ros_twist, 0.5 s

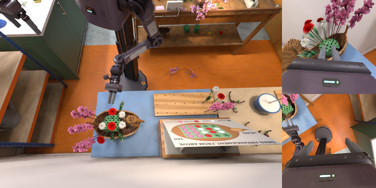R 400 -193 537, 0 0 -100, 0 -100 0, 110. L 492 193 166, 93 20 -31, 5 -90 -43, 19. Base. Camera 659 493 960, -34 -16 -92, -39 92 -2

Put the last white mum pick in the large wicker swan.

right_twist: {linear: {x: 0.001, y: 0.002, z: 0.000}, angular: {x: 0.00, y: 0.00, z: 0.00}}
right_gripper: {position: 0.110}
left_twist: {linear: {x: -0.174, y: 0.156, z: -0.057}, angular: {x: -0.32, y: -0.42, z: 0.14}}
left_gripper: {position: 0.024}
cmd_vel: {linear: {x: 0.000, y: 0.000}, angular: {z: 0.000}}
